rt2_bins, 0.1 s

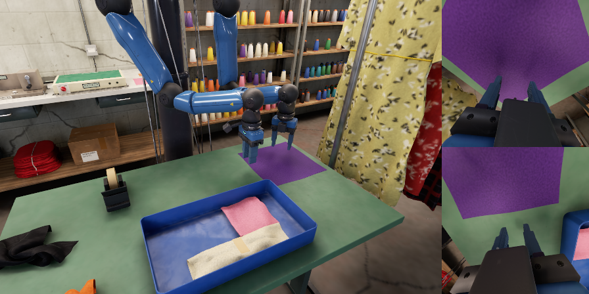R 455 130 69, 0 0 -100, 100 0 0, 34. L 390 329 44, -1 0 -100, -78 -62 1, 57. Base. Camera 1117 -287 548, -79 36 -49, 42 91 -1

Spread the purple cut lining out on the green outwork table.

0 127 135 126 128 128 128 162 132 131 128 128 128 116 114 128 128 128
